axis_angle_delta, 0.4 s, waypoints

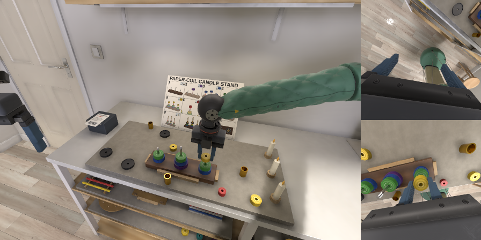R 602 -116 120, 0 0 -100, -34 -94 0, 35. L 447 364 326, 0 0 -100, 0 -100 0, 110. Camera 149 -1 586, 83 -3 -55, -4 -100 0

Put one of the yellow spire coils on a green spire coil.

right position: -0.1 -0.1 -0.1; rotation: 0.98 0.05 -0.22 0.1; gripper: 0.0
